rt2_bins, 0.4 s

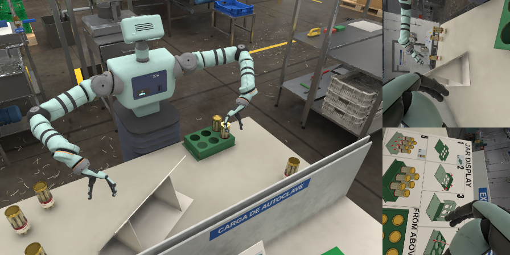R 540 -399 233, 54 -16 -83, 36 93 6, 77, tips 13 -6 104, 18 84 106, 4 84 106. L 458 271 233, 55 -16 -82, 14 99 -10, 64, tips 12 -1 104, 18 -78 106, 3 -78 105. Base. Camera 1311 -453 1088, -69 39 -61, 49 87 0

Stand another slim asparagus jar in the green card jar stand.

0 144 70 119 124 127 72 11 128 128 128 128 128 128 128 128 128 128 128 128 128 128 128 50 128 128 128 128 128 128 128 128 128 128 128 128
